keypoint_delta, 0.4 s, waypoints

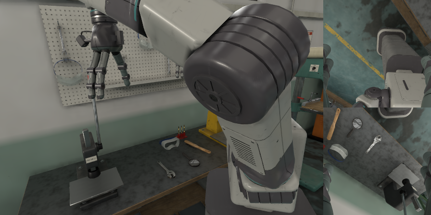R 105 116 922, 0 100 0, -30 0 -95, 126, tips 0 -75 146, 12 74 147, -12 74 147. L -131 82 454, 0 100 0, 30 0 96, 126, tips 0 75 145, 12 -74 147, -12 -74 147. Camera 781, -2 31 95, 100 5 0

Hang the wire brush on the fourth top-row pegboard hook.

R502508506490500487509500511t500512500i500489500m500489500 L500500500
